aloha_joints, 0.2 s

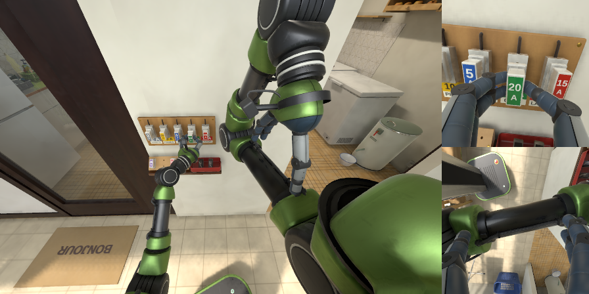R joints 4 78 131 -5 112 3, 258 -224 1312, 2 1 -100, 98 -19 1, 126, tips 0 -75 146, 12 74 147, -12 74 147. L joints -27 20 105 50 -46 51, 682 -134 1082, 94 -35 0, -35 -94 0, 15, tips 0 16 144, 12 -16 146, -12 -16 146. Torso joints 514. Base. Camera 110 -35 1530, 68 -31 -67, -41 -91 0
[-0.469, 0.343, 1.833, 0.868, -0.811, 0.890, 0.12, 0.000, 0.016, 0.144, 0.012, -0.016, 0.146, -0.012, -0.016, 0.146, 0.076, 1.367, 2.288, -0.090, 1.949, 0.045, 1.00, 0.000, -0.075, 0.146, 0.012, 0.074, 0.147, -0.012, 0.074, 0.147, 0.514, 0.000, 0.000, 0.000]

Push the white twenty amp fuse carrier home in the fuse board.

[-0.469, 0.357, 1.817, 0.854, -0.817, 0.891, 0.01, 0.000, -0.010, 0.131, 0.012, 0.005, 0.137, -0.012, 0.006, 0.136, 0.076, 1.366, 2.287, -0.090, 1.950, 0.045, 1.00, 0.000, -0.075, 0.146, 0.012, 0.074, 0.147, -0.012, 0.074, 0.147, 0.514, 0.000, 0.000, 0.000]
